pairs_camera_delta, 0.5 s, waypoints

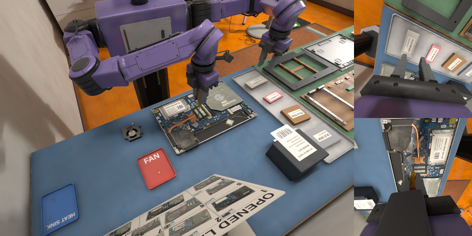R 79 -68 626, 4 62 78, -59 -61 52, 16. L 365 -217 750, 4 62 79, 64 59 -49, 34. Base. Camera 1390, -4 -62 -78

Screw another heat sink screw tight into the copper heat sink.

R: position x=+1 y=+3 z=+3 rotation rx=+0.0 ry=+0.0 rz=+0.1 grip=-16
